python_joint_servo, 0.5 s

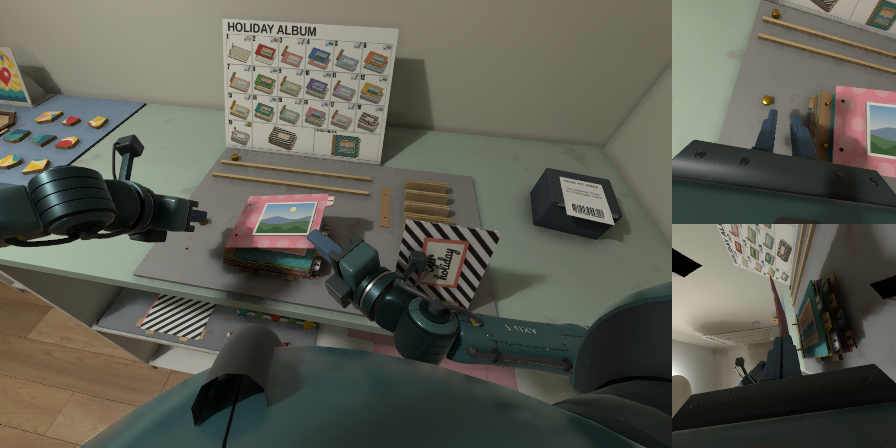R joints 12 44 -61 137 -39 -49 151, 394 -61 103, 89 44 -13, -6 -18 -98, 1. L joints 87 51 -101 117 -129 52 55, 515 140 87, 57 -27 -77, -43 -90 0, 20. Torso joints 345. Base. Head -14 49. Camera 105 -19 470, 64 -16 -75, -25 -97 0
right.servo_j([0.210, 0.773, -1.062, 2.398, -0.677, -0.861, 2.639])
right.gripper.move(0.001)
left.servo_j([1.526, 0.894, -1.763, 2.036, -2.255, 0.903, 0.958])
left.gripper.move(0.020)
torso.move(0.345)
base.move(0.000, 0.000, 0.000)
head.move(-0.248, 0.849)

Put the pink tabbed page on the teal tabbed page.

right.servo_j([0.085, 0.763, -0.992, 2.372, -0.785, -0.795, 2.719])
right.gripper.move(0.000)
left.servo_j([1.525, 0.894, -1.763, 2.036, -2.258, 0.903, 0.960])
head.move(-0.246, 0.847)
